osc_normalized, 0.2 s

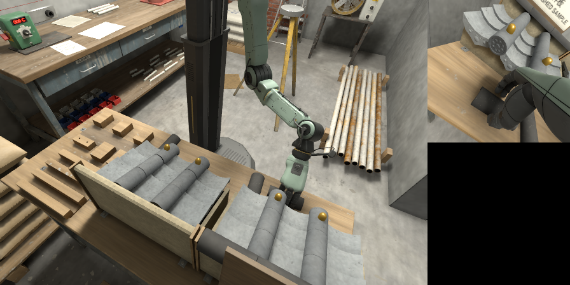R 552 -356 31, 0 0 -100, 17 -99 0, 56, tips 20 18 149, 31 93 150, 8 93 150, -14 48 80. Base. Camera 557 -910 788, -38 58 -72, 81 58 3

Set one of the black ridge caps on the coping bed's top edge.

[0.002, 0.000, -0.060, 0.000, 0.000, 0.000, 0.17, -0.006, 0.016, 0.000, 0.000, -0.019, 0.000, 0.000, -0.019, 0.000, 0.000, 0.000, 0.000, 0.000, 0.000, 0.000]
